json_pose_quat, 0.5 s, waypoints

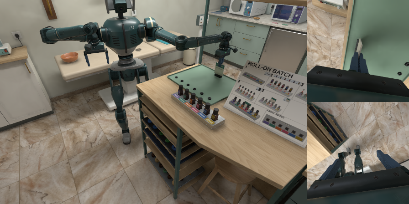R 366 -199 232, 0 0 -100, 0 -100 0, 110. L 388 668 104, 0 0 -100, 33 -94 0, 3. Base. Camera 1470 -74 685, -79 16 -60, 22 97 -4
{"right": {"position": [0.366, -0.199, 0.232], "rotation": [0.000, -1.000, 0.000, 0.000], "gripper": 0.110}, "left": {"position": [0.388, 0.668, 0.104], "rotation": [0.001, -0.986, -0.169, 0.001], "gripper": 0.003}, "base": [0.000, 0.000, 0.000]}

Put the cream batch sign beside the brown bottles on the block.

{"left": {"position": [0.391, 0.660, 0.142], "rotation": [0.001, -0.986, -0.164, 0.000], "gripper": 0.000}}
